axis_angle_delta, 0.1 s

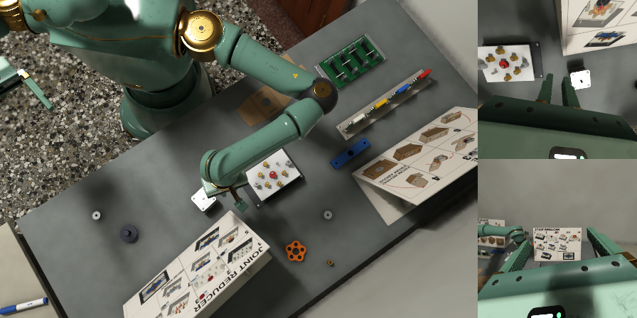R 441 -33 519, 60 79 -14, 79 -57 22, 110. L 444 361 147, 10 9 -99, 49 -87 -3, 19. Base. Camera 595 417 1241, -22 -4 -98, -18 98 0

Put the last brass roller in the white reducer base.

right position: -0.1 0.1 0.0; rotation: -0.32 -0.95 -0.07 0.1
left position: 0.0 0.1 0.0; rotation: -0.73 -0.68 0.03 0.1
base: 0.6 -0.2 0.0
